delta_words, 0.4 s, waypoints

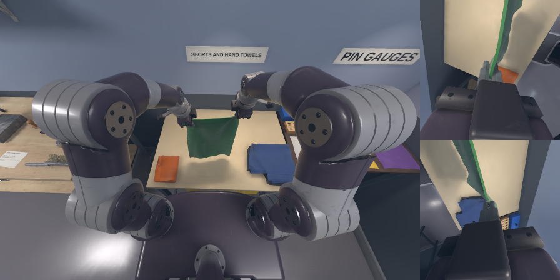R 128 462 444, -1 94 35, -5 -35 94, 2. L -88 506 434, 15 94 30, 9 29 -95, 7. Base. Head 0 56. Camera 1695, 0 83 56, 100 0 0

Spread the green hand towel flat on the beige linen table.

R right 6 down 7 near 2 tipnear 2 cw 4 close 2 L left 3 up 35 away 15 tipaway 1 cw 3 tipleft 10 close 2
